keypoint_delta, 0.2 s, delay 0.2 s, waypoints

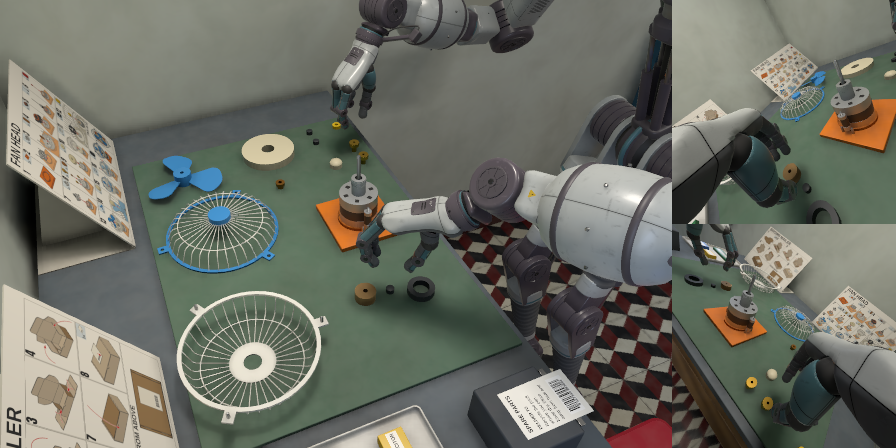R 27 736 1170, 0 100 -1, -71 0 -70, 23, tips 21 28 153, 22 88 154, 8 54 93. L 87 741 710, -21 98 4, 96 21 -17, 44, tips 21 -26 153, 34 -90 154, 9 -90 154. Base. Camera 844, -1 68 73, 100 2 0

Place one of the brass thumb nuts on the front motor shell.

R502558500503500503497500497t500500500i500500501m500500500 L500500500505501499497499501t500500500m500500500 B500500500
